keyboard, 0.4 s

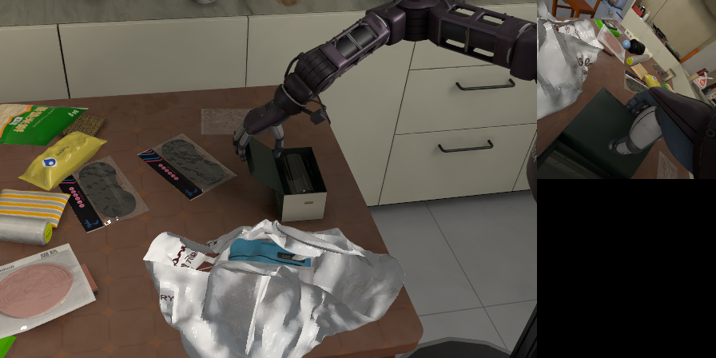R 29 809 1010, 0 100 0, -99 0 -17, 52, tips 12 7 104, 18 72 105, 4 71 105, -11 72 102, -22 69 93. Base. Camera 1720, 4 65 76, 100 -6 0

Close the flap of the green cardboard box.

> d53 r16 w9 x1 little 0 1 -1
